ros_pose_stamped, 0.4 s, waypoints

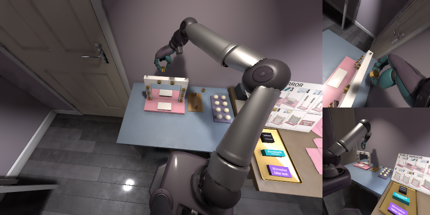R 526 369 290, 3 -4 -100, -20 98 -4, 19, tips 15 30 124, 24 64 125, 6 64 125, -10 42 56, -22 42 51. Base. Camera 7 180 745, 49 19 -85, 36 -93 0
pose: {position: {x: 0.5258, y: 0.3693, z: 0.2902}, orientation: {x: -0.100, y: 0.995, z: -0.021, w: 0.013}}
gripper: {position: 0.0189}
thumb: {thumb_x: 0.0149, thumb_y: 0.0299, thumb_z: 0.1242}
index: {index_x: 0.0239, index_y: 0.0637, index_z: 0.1250}
middle: {middle_x: 0.0057, middle_y: 0.0640, middle_z: 0.1252}
ring: {ring_x: -0.0105, ring_y: 0.0422, ring_z: 0.0558}
little: {little_x: -0.0221, little_y: 0.0423, little_z: 0.0508}
base: {forward: 0.0000, left: 0.0000, turn_left: 0.000}

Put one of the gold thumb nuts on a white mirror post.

pose: {position: {x: 0.4717, y: 0.4468, z: 0.2893}, orientation: {x: -0.253, y: 0.967, z: -0.003, w: -0.001}}
gripper: {position: 0.0042}
thumb: {thumb_x: 0.0169, thumb_y: 0.0456, thumb_z: 0.1193}
index: {index_x: 0.0225, index_y: 0.0561, index_z: 0.1223}
middle: {middle_x: 0.0055, middle_y: 0.0563, middle_z: 0.1224}
ring: {ring_x: -0.0107, ring_y: 0.0424, ring_z: 0.0557}
little: {little_x: -0.0217, little_y: 0.0423, little_z: 0.0506}
